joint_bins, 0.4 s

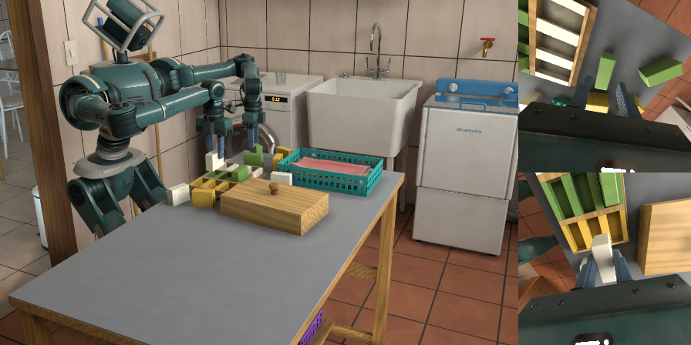R joints 91 26 -81 96 -88 99 -22, 454 -72 147, 0 0 -100, 100 5 0, 27. L joints 100 53 -101 111 -86 85 -110, 428 220 101, 0 0 -100, -21 98 0, 42. Torso joints 348. Base. Camera 1373 -1424 693, -46 82 -35, 87 48 -1

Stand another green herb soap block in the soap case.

129 128 129 128 129 129 128 0 125 128 115 128 122 114 126 98 125 128 128 128
